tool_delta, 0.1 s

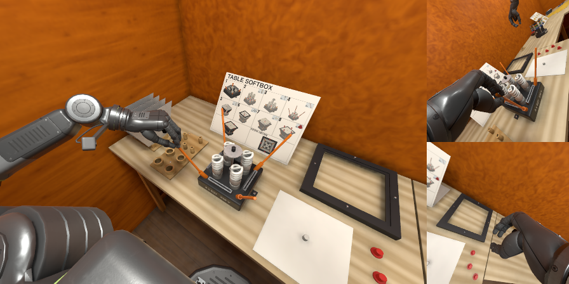R 439 253 145, 0 100 0, 72 0 70, 20, tips 15 29 124, 24 64 125, 6 64 125, -10 40 66, -21 40 59. L -119 349 343, 45 89 7, -88 46 -14, 0, tips 16 -38 124, 24 -53 126, 6 -50 125, -9 -41 61, -21 -40 55. Base. Head 30 43. Camera 1395, -1 71 71, 100 2 0

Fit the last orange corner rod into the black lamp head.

R500500500t500500500r500500500l500500499 L500506503503500500500t501496499i500502499m500502498r500500500l500500500 B500500500
